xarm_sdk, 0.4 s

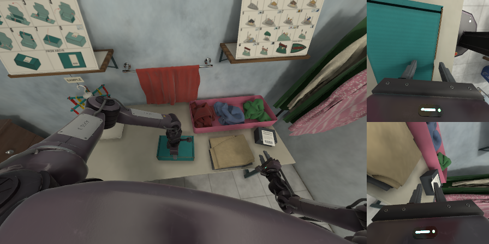R 477 -437 112, 92 -3 -38, 36 -23 90, 30. L 401 113 94, -14 -2 -99, -98 -15 14, 58. Base. Head 10 55. Camera 127 10 862, 56 10 -82, 17 -99 0
right.set_servo_cartesian([477.4, -436.6, 112.4, 112.8, -11.8, 83.2])
right.set_gripper_position(232)
left.set_servo_cartesian([400.5, 112.7, 94.1, 172.0, 0.2, -81.1])
left.set_gripper_position(451)
base.move(0.0, 0.0, 0.0)
head.move(9.9, 55.0)

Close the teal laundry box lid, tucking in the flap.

right.set_servo_cartesian([521.9, -510.5, 95.7, 111.9, -0.4, 85.6])
left.set_servo_cartesian([407.8, 121.5, 104.8, 172.1, 0.3, -81.2])
left.set_gripper_position(359)
base.move(0.0, 0.2, 0.0)
head.move(9.8, 55.0)
